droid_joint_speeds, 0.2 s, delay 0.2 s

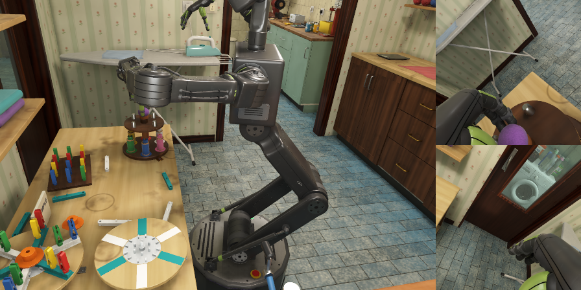R joints 46 110 3 115 113 -93 24, 287 -400 1208, 0 0 -100, 100 0 0, 96, tips 15 -12 123, 21 106 124, 4 106 125, -13 107 122, -28 104 102. L joints 101 38 -101 105 111 -50 -24, 434 39 953, 0 1 -100, -11 99 1, 37, tips 17 -21 124, 24 -73 125, 6 -72 125, -10 -43 56, -22 -42 51. Torso joints 372. Base. Camera 106 1141 1437, 2 -87 -49, -100 -6 5

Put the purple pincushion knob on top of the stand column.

[0.04, -0.02, -0.03, 0.02, -0.02, -0.01, 0.01, 0.00, 0.000, 0.000, 0.000, 0.000, 0.000, 0.000, 0.000, 0.000, 0.000, 0.000, 0.000, 0.000, 0.000, 0.000, 0.000, -0.21, -0.62, 0.27, -0.90, 0.35, -1.36, -1.89, 0.77, 0.000, 0.000, 0.000, 0.000, 0.000, 0.000, 0.000, 0.000, 0.000, 0.000, 0.000, 0.000, 0.000, 0.000, 0.000, 0.006, 0.000, 0.000, 0.00]
